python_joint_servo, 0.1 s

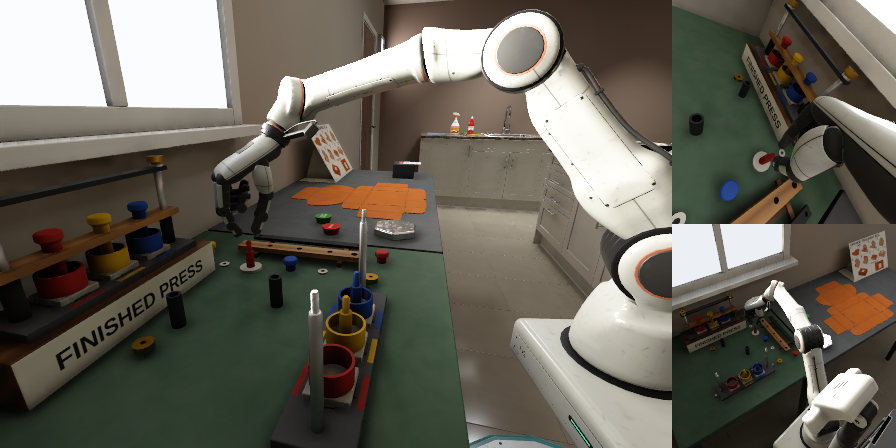R joints 27 32 71 16 69 -88, 731 -203 101, 0 0 -100, 88 47 0, 6, tips 21 47 176, 22 87 178, 9 62 105, -14 58 93, -30 55 85. Torso joints 411. Base. Camera 509 453 337, 4 -94 -33, -100 -4 0
arm.servo_j([0.468, 0.560, 1.244, 0.286, 1.197, -1.536])
arm.gripper.move(0.006)
arm.move_thumb(0.021, 0.047, 0.176)
arm.move_index(0.022, 0.087, 0.178)
arm.move_middle(0.009, 0.062, 0.105)
arm.move_ring(-0.014, 0.058, 0.093)
arm.move_little(-0.030, 0.055, 0.085)
torso.move(0.411)
base.move(0.000, 0.000, 0.000)

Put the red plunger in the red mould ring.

arm.servo_j([0.468, 0.560, 1.246, 0.287, 1.195, -1.536])
arm.move_thumb(0.020, 0.047, 0.176)
arm.move_index(0.022, 0.086, 0.178)
arm.move_little(-0.030, 0.055, 0.084)
